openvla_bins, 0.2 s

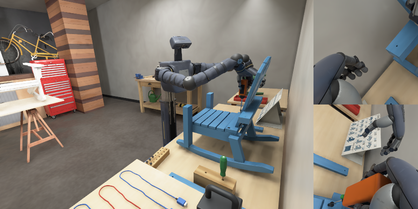R 593 -119 1060, 14 96 26, 81 -26 52, 37, tips 14 21 124, 21 71 126, 4 74 125, -14 65 121, -27 68 109. L 742 -146 1168, 7 95 30, -53 -22 82, 73, tips 15 -3 124, 21 -91 126, 4 -91 125, -13 -91 121, -28 -93 108. Base. Camera 664, -7 -95 -30

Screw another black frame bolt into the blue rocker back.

127 123 127 128 128 128 59 128 128 128 128 128 128 128 128 128 128 128 128 128 128 128 128 128 128 128 128 128 195 128 128 128 128 128 128 128 128 128 128 128 128 128 128 128 128 128 128
